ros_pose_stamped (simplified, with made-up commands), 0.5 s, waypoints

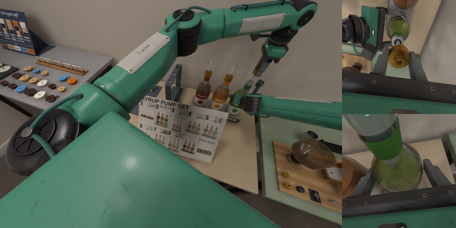R 737 -5 169, 74 22 -63, 28 -96 -1, 90. L 742 -6 350, 0 -1 -100, 95 30 0, 36. Base. Head 35 54. Camera 117 41 693, 47 33 -82, 57 -82 0
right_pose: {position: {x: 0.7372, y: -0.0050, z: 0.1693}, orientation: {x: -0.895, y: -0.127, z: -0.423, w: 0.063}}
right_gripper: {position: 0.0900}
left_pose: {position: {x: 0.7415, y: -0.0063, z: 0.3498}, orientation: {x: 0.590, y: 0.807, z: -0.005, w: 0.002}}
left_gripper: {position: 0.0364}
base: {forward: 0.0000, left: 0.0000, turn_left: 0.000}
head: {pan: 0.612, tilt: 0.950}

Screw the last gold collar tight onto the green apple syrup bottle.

right_pose: {position: {x: 0.7367, y: -0.0048, z: 0.1694}, orientation: {x: -0.895, y: -0.127, z: -0.423, w: 0.062}}
left_pose: {position: {x: 0.7382, y: -0.0048, z: 0.3184}, orientation: {x: 0.590, y: 0.807, z: -0.004, w: 0.003}}
left_gripper: {position: 0.0263}
